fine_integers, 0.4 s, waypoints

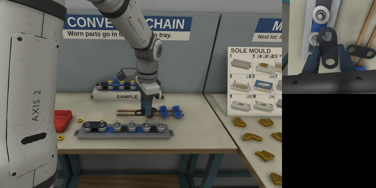R 453 -208 89, 0 0 -100, 94 33 0, 31. Camera -73 -183 457, 87 -1 -50, 0 -100 2
45304,-20750,8905,18129,25640,-3,3124

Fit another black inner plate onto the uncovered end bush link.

42546,-23792,8310,21895,22508,68,2818
